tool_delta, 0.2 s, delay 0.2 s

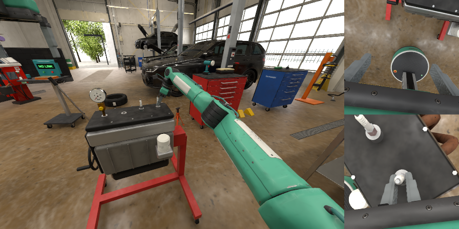R -90 295 714, -44 90 3, 9 1 100, 16. L -401 0 363, 0 100 0, 95 0 32, 110. Camera 336, 0 47 88, 100 0 0

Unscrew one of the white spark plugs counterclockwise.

R499501499495500511520 L500501500500500500500
